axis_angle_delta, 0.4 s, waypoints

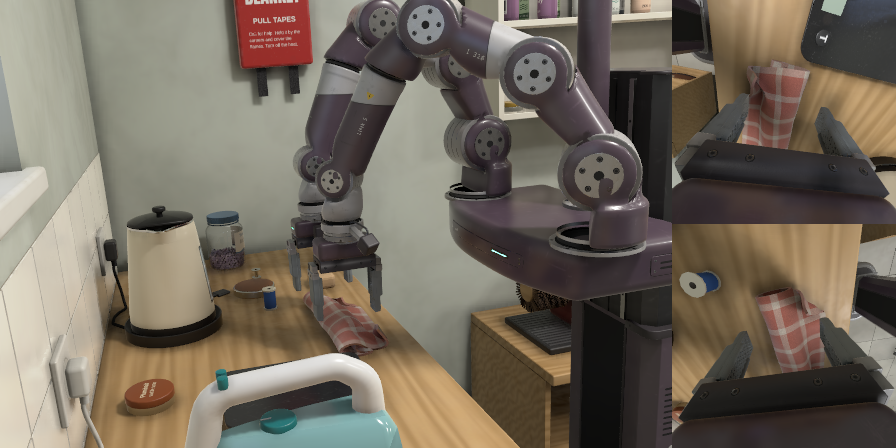R 387 -191 71, -1 0 -100, -100 -3 1, 90. L 381 -32 70, 1 0 -100, 100 3 1, 89. Base. Camera 624 969 478, -22 -94 -25, -97 24 -7

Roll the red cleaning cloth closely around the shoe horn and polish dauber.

right position: -0.3 2.4 -2.3; rotation: 0.18 -0.26 0.95 0.2
left position: -0.2 -1.7 -2.3; rotation: 0.00 0.18 -0.98 0.2
base: 0.0 -0.1 0.0
